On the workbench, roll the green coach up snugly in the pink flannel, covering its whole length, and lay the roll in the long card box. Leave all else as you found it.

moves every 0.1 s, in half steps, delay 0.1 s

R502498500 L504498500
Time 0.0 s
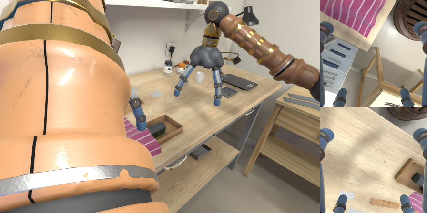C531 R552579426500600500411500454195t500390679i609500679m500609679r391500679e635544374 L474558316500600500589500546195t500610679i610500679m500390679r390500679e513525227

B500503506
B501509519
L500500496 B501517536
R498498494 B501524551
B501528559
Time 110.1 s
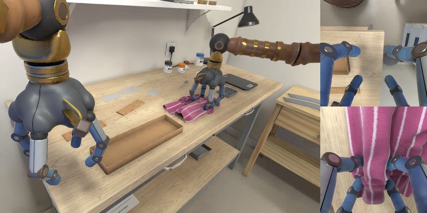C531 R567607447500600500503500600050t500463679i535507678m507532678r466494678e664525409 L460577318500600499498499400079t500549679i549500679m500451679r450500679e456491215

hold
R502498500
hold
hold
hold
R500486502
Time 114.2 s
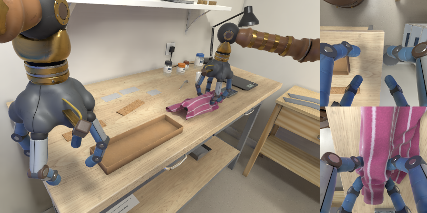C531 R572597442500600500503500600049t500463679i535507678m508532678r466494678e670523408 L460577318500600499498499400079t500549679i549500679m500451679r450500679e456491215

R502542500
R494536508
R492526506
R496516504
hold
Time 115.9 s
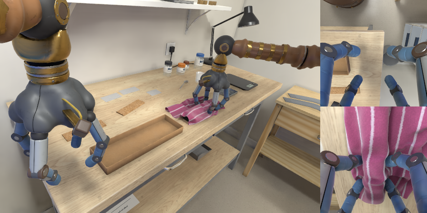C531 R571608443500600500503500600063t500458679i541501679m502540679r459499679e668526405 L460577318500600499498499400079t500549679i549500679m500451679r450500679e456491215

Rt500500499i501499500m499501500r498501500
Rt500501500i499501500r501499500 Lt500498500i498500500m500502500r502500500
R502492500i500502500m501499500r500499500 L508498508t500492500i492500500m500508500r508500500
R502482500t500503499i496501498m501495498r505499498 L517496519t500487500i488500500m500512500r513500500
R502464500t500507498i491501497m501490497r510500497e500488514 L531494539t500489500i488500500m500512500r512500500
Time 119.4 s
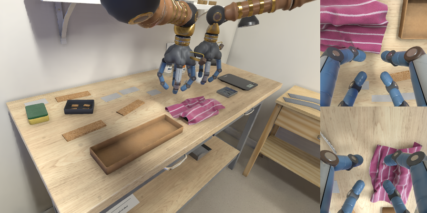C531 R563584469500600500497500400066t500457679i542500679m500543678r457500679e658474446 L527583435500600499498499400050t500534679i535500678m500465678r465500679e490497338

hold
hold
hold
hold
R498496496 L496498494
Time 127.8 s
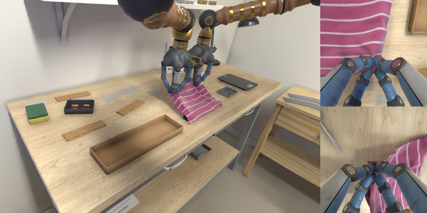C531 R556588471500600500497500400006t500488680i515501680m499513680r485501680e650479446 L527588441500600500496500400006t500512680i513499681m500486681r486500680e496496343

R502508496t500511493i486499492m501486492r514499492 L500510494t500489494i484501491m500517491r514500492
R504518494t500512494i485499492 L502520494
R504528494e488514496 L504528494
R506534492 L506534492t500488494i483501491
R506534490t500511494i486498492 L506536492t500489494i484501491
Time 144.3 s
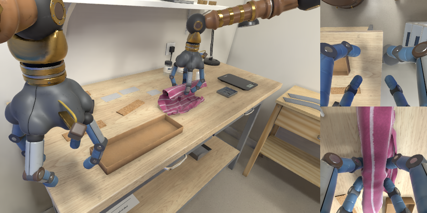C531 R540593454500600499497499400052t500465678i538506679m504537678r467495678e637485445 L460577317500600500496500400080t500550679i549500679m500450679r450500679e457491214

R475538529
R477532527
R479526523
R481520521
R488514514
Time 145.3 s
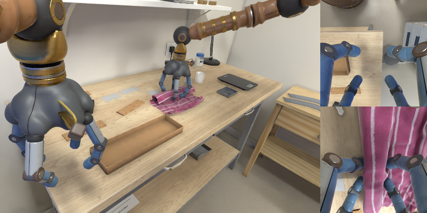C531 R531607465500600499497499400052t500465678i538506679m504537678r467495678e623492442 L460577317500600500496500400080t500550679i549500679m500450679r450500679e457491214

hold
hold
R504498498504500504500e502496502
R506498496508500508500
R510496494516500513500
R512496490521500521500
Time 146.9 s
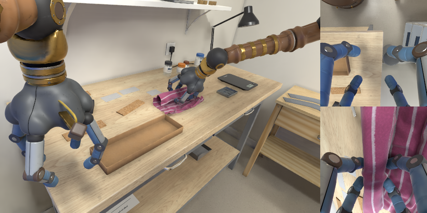C531 R535604460459580543487542410054t500464678i538506678m504538678r466495678e660507428 L460577317500600500496500400080t500550679i549500679m500450679r450500679e457491214

R517496483494500496500t500493501i508495501m498508501r490503501
R519496481492500492500i503498501m499503501r496501501
R521496479490500488500i501500500
R521494479486500486500t500501500m500499500r501500500
R519490479484500487500t500501500
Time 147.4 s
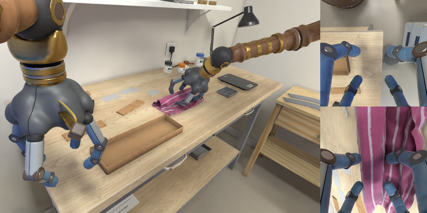C531 R540603455463584539489538408075t500453679i547500679m500548679r452500679e662504430 L460577317500600500496500400080t500550679i549500679m500450679r450500679e457491214

R517486483483500485500
R510480492481500481500
R500472502477500477500
R488472512475498475500
R479474523473500475500
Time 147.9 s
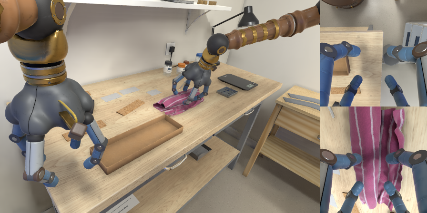C531 R543600451477594524494523403074t500454679i547500679m500547679r453500679e656493439 L460577317500600500496500400080t500550679i549500679m500450679r450500679e457491214

R475476525473500475500
R475478523475500477500
R481482517481500485500
R490488510488500490500
R498492504 L504498498
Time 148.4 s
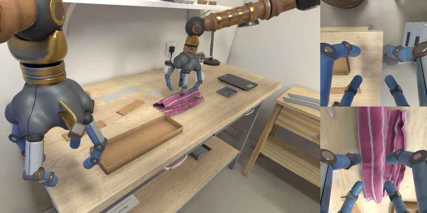C531 R538594457498600502497502400074t500454679i547500679m500547679r453500679e636484446 L460577317500600500496500400080t500550679i549500679m500450679r450500679e457491214

hold
hold
hold
R502500500
hold
R502500500
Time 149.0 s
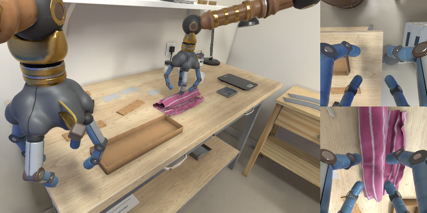C531 R537594457500600500497500400074t500454679i547500679m500547679r453500679e634484446 L460577317500600500496500400080t500550679i549500679m500450679r450500679e457491214

R502500500
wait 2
R500518500
R498538502500498500500
R500544500
R502538500
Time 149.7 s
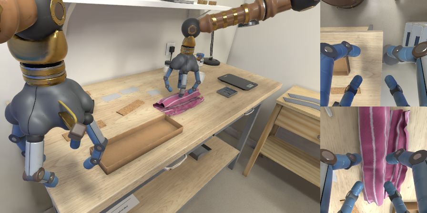C531 R537598458500600499498499400074t500454679i547500679m500547679r453500679e632486445 L460577317500600500496500400080t500550679i549500679m500450679r450500679e457491214

R502528500e484512495
R502518500
hold
hold
Rt500502500i497500500m500497500r503500500
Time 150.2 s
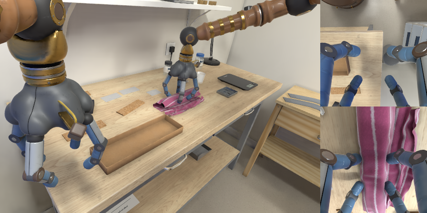C531 R537605458500600499498499400074t500454679i547500679m500547679r453500679e630489443 L460577317500600500496500400080t500550679i549500679m500450679r450500679e457491214

Rt500505500i495500500m500495500r505500500
Ri495500500m500495500
Rt500505500i495500500m500495500r505500500
Rt500505500i495500500m500495500r505500500
Rt500505500i494500500m500494500r505500500
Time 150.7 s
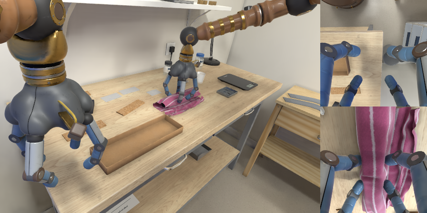C531 R537605458500600500498500400064t500459679i542500679m500542679r458500679e630489443 L460577317500600500496500400080t500550679i549500679m500450679r450500679e457491214

Rt500505500i494500500m500494500r506500500
Rt500506499i493499499m500493499r506500499
R502500498t500506500i492498499m499492499r507501500
Rt500502499i491498498m499492498r507501499
Rt500501499i496498498m498497498r508502499
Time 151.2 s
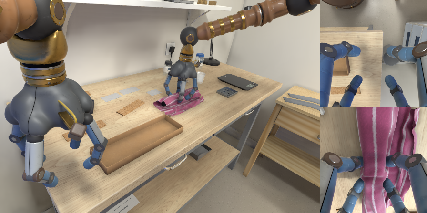C531 R537605458500600500498500400056t500463680i540502681m502538680r462498680e630489443 L460577317500600500496500400080t500550679i549500679m500450679r450500679e457491214

Rt500506498i491497497m498492497r507502497
Rt500510497i487497495m498488496r511502495
Rt500513495i483497493m498484494r515502493
Rr514503494
Rt500511496
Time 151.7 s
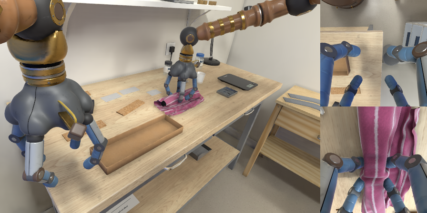C531 R537605458500600500498500400052t500465679i537505680m504536679r466496679e630489443 L460577317500600500496500400080t500550679i549500679m500450679r450500679e457491214

hold
hold
Ri485494495
hold
R502496498
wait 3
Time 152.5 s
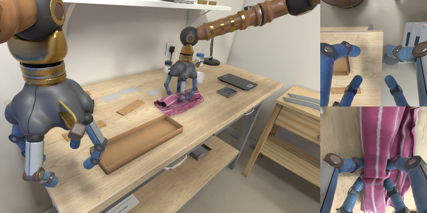C531 R537605458500600500498500400050t500466679i536507679m505535679r467495678e630489443 L460577317500600500496500400080t500550679i549500679m500450679r450500679e457491214

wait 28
R504498500504500504500
R504498500508500508500
R504498498514500514500
R504498498521500521500
R504498498525500525500
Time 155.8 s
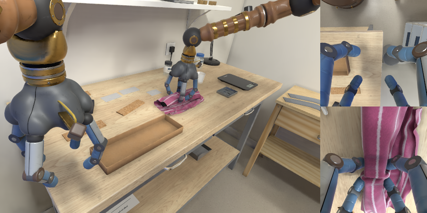C531 R537605458494600506498506400049t500466679i536507679m505535679r467495678e635490443 L460577317500600500496500400080t500550679i549500679m500450679r450500679e457491214

R504498498527500525500
R502502496525500525500
R500502498525500525500
R502502498527500527500
R502504498527500527500
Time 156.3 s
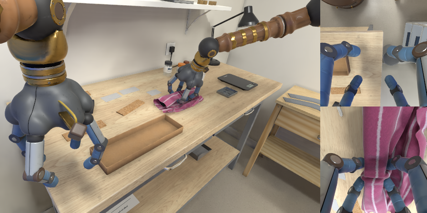C531 R536605459472591530494529404049t500466679i535507679m505535679r467495678e651497437 L460577317500600500496500400080t500550679i549500679m500450679r450500679e457491214

R502502500527500527500
R502504500527500525500
R502504500527502525500
R500502500527500525500m496487495r511504496
R502502498521500521500t500504497i493493497m496493497r505504497
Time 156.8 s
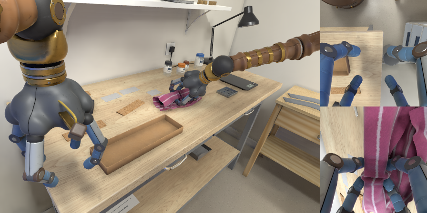C531 R536605459452572550484549414049t500466679i534508678m505534679r467494678e665513421 L460577317500600500496500400080t500550679i549500679m500450679r450500679e457491214

R504502498512500514500t500495499i504493499m496504499r494504500
R508502496498500500500t500489500i512496500m496512500r487504501
R512500492488500488500t500489500i513496501m494513501r486506501
R514496490481500481500t500492500i512495501m496511501
R514496488477500479500t500498500i510496502r496502500
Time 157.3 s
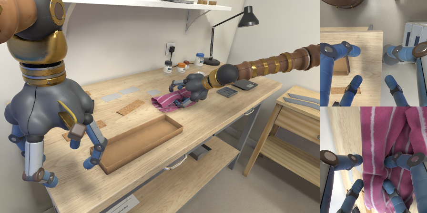C531 R536604458448566554481553417067t500455679i541502678m501542678r457498679e669517416 L460577317500600500496500400080t500550679i549500679m500450679r450500679e457491214

R516496485477500479500i509497501m499505500
R519494481477500479500i504500501m500502500r501500500
R521494477479500479500t500503499i496501499m501496499r504500499
R523492479479500481500t500505498i489502497m501491498r508500498
R521488479479500481500t500508498i485501496m501487497r512500497
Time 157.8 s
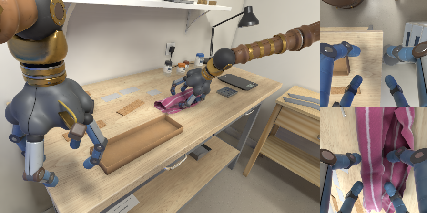C531 R541604453463584539490538408075t500453679i550499679m499548678r454500679e663503430 L460577317500600500496500400080t500550679i549500679m500450679r450500679e457491214

R517484481479500479500t500507498
R512478490477500479500t500504499i495500499m500495499r504500499
R504470498477500479500t500501500i499500501e453452538
R494470506477500477500t500493502i510500503m500510503r490500503e443456534
R486474512475500477500t500492502i510500503m500511503r489500503
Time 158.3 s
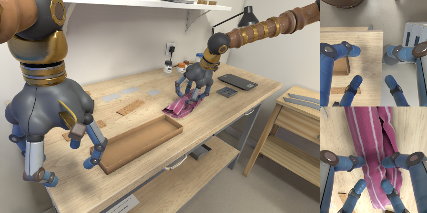C531 R546600449480596521495521402055t500461676i536500676m500536676r464500676e656491440 L460577317500600500496500400080t500550679i549500679m500450679r450500679e457491214

R485476517477500479500
R485478517479498481500
R488484510483500485500
R494488506490500490500
hold
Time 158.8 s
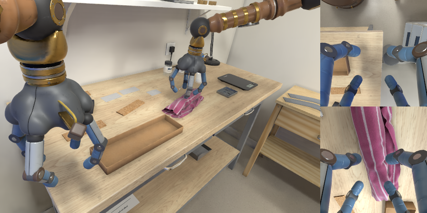C531 R542594452498600502497502400074t500453678i546500679m500547679r454500679e640483446 L460577317500600500496500400080t500550679i549500679m500450679r450500679e457491214

hold
hold
hold
R502502500500496500500
R504508500500490500500
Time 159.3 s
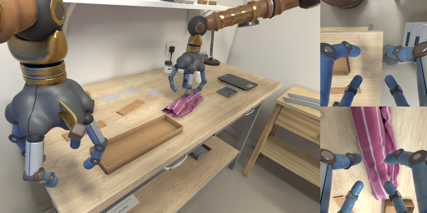C531 R542594452500600500498500400074t500453678i546500679m500547679r454500679e639483446 L460577317500600500496500400080t500550679i549500679m500450679r450500679e457491214

R508514500500484500500
R510520500500478500500
R510528500500478500500
R508532500500484500500
R504532500500492502500
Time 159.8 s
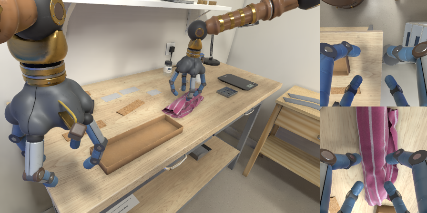C531 R544599452500600499514499401074t500453678i546500679m500547679r454500679e638484446 L460577317500600500496500400080t500550679i549500679m500450679r450500679e457491214

R502532498
R502526498e486510496
R502514498502500500500e486504498
R502504500
hold
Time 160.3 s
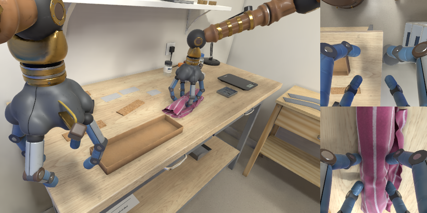C531 R544607453500600500518500402074t500453678i546500679m500547679r454500679e636487444 L460577317500600500496500400080t500550679i549500679m500450679r450500679e457491214

hold
Rt500502500i498500500m500497500r503500500
Rt500504500i495500500m500495500r505500500
Rr505500500
Rt500504500i495500500m500495500r505500500
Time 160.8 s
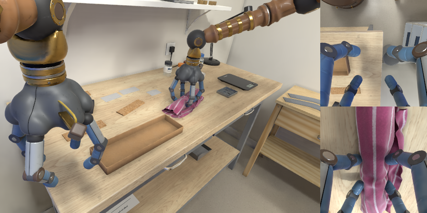C531 R544607453500600500517500402068t500456678i543500679m500543679r457500679e636487444 L460577317500600500496500400080t500550679i549500679m500450679r450500679e457491214

Rt500504500i495500500m500495500r505500500
Rt500504500i495500500m500495500r505500500
Rt500504501i494500500m500494500r506501500
Rt500505500i493499499m499493499r507501499
Rt500506499i492499499m499492499r508501499
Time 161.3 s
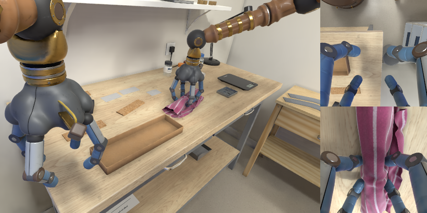C531 R544607453500600500518500402061t500460680i540502680m502540680r460499680e636487444 L460577317500600500496500400080t500550679i549500679m500450679r450500679e457491214

Rt500503498i496498498m498496498r504501498
Rt500507498i491498497m498491497r509502497
Rt500510497i486497495m497486495r513502495
Rt500511496i483497494m497484494r516502494
Ri484496494
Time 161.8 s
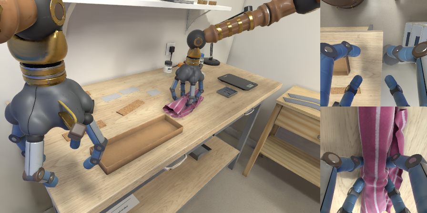C531 R544607453500600500518500402055t500463679i538505680m504538680r464496679e636487444 L460577317500600500496500400080t500550679i549500679m500450679r450500679e457491214

hold
hold
hold
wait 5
R502498498502500504500
R502498498506500510500
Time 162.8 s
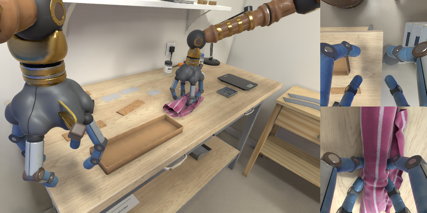C531 R544607453500600500518500402053t500464679i536506679m504536679r466494678e636487444 L460577317500600500496500400080t500550679i549500679m500450679r450500679e457491214

R504498500513500518500
R504496500517500523500
R504496498519500529500
R502498498519500531500t500509497
R502498498519500529500
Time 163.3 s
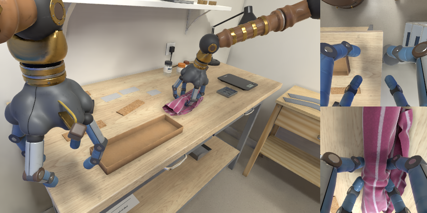C531 R544606453479597514516518403052t500464679i536507679m504536679r466494678e650490442 L460577317500600500496500400080t500550679i549500679m500450679r450500679e457491214

R502498498521500529500
R500500498521500531500
R500500498521500531500
R502500498521500531500
R502500500521500531500
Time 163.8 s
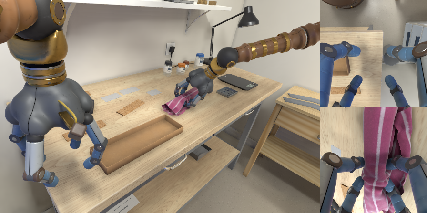C531 R543605454454583532508540409052t500464679i536507679m504536679r466494678e669503429 L460577317500600500496500400080t500550679i549500679m500450679r450500679e457491214

R502500500521500531500
R502500500519500531500i487496495
R502500498515500523500t500504498i493496497m495493497r506506497
R504502496510500514500t500496499i503496499m495503499r495506499
R508502494500500500500t500490500i511495500m495510500r488506500
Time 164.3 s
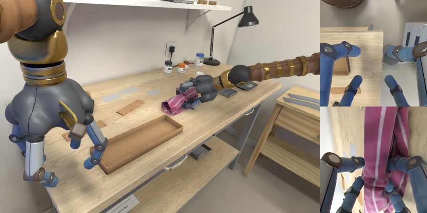C531 R542604454436563544497555417053t500464679i535508678m505536679r465494678e682519405 L460577317500600500496500400080t500550679i549500679m500450679r450500679e457491214

R514498494490502486500t500490501i512492501m495511501r488506501e494466548
R516498493483500479500t500493501i512494502m497510501r491503501e483446577
R518498489481500475500t500498500i509496501m500504500r496501500
R520496487483500475500i507498501r499500500
R521494483483500475500r501500500
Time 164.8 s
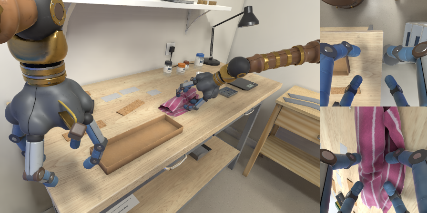C531 R546605451447576537504545411074t500453679i548498679m499547679r452500679e680511416 L460577317500600500496500400080t500550679i549500679m500450679r450500679e457491214

R525490481483500475500
R525490481483498477500i498502500m500499500
R523490483483498477500i496502500
R522486487483500477500
R514476492483500475500
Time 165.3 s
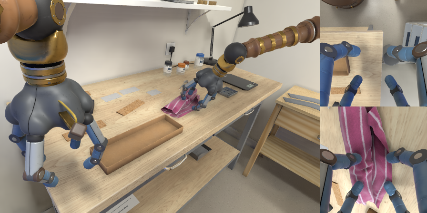C531 R553603446465591524512530405073t500453679i548499679m500546679r453500679e673496432 L460577317500600500496500400080t500550679i549500679m500450679r450500679e457491214

R504470498483500473500e440446550
R494470504481500473500
R486474508481500473500m500501500
R480476513481500475500
R480478511483498477500
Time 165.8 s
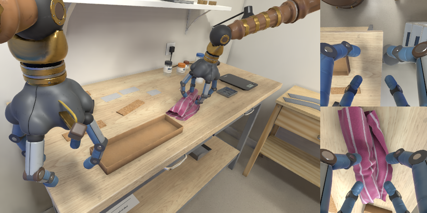C531 R553597447488599508517510402074t500453679i547500679m500546679r453500679e657482444 L460577317500600500496500400080t500550679i549500679m500450679r450500679e457491214

R486484508487498482500
R492490504492500488500
hold
R502496500
hold
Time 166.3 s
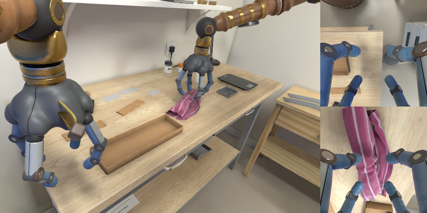C531 R550594448500600499518499402074t500453679i547500679m500547679r453500679e645478448 L460577317500600500496500400080t500550679i549500679m500450679r450500679e457491214

hold
R496502502498496496500
R490506504496492492500
R480510507494488486500
R472516509489484482500
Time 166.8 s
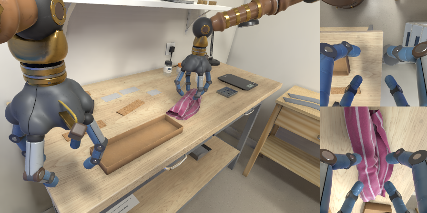C531 R549595449504600497522496402074t500453679i547500679m500547679r453500679e641478448 L460577317500600500496500400080t500550679i549500679m500450679r450500679e457491214

R472520509489482482500
R478524507493486484500
R490532502496492490500
R498536500e466520487
R504530500
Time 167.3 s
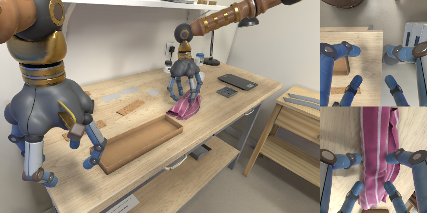C531 R543602451518598490532485407074t500453679i547500679m500547679r453500679e622481446 L460577317500600500496500400080t500550679i549500679m500450679r450500679e457491214

R502522498t500503500i497500500m500498500r502500500
R502512500t500505500i494500500m500495500r505500500
R502502504t500505500
R504500504t500505500i494500500m500495500r505500500
R504498504t500505500i494500499m500495500r505500500
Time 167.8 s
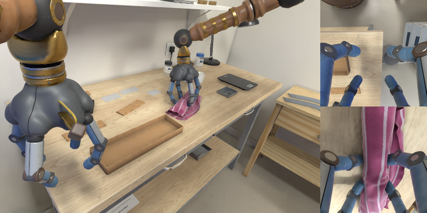C531 R544607451518598491532485406065t500459679i542500679m500543679r457500679e620484445 L460577317500600500496500400080t500550679i549500679m500450679r450500679e457491214

R504498504t500505500i494500499m500495500r505500500
Rt500506500i493499500m500495500r506500500
R504500502t500506499m500494499r507500499
Rt500502499i497498499m499493499r507501499
Rm499492499r508501499
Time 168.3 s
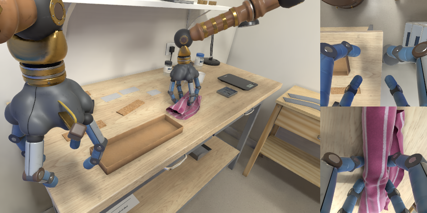C531 R544607452518598491532485406058t500462680i540503681m502540680r461499680e620484445 L460577317500600500496500400080t500550679i549500679m500450679r450500679e457491214

Rt500503499i494497498m498496499r503501499
Rt500507498i489498497m498492497r508502497
Rt500510497i485498495m498488495r512502495
R504498500t500511496i483497494m498486494r515502494
Rm497486494
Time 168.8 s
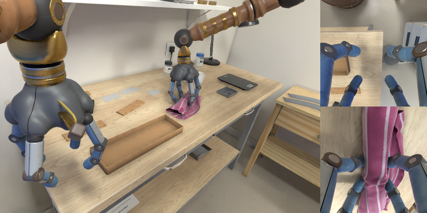C531 R544607452518598491532485406055t500464679i538505680m503538679r463497679e620484445 L460577317500600500496500400080t500550679i549500679m500450679r450500679e457491214

hold
hold
hold
hold
hold
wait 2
